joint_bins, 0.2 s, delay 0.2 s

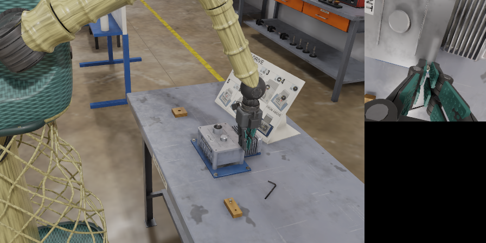R joints 120 2 -2 92 2 -27 82, 792 -259 975, 0 1 -100, 100 7 0, 8. Torso joints 845. Base. Camera 260 -1306 1757, 22 83 -52, 97 -25 3

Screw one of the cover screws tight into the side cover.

127 119 120 129 152 127 186 0 129 128 128 128
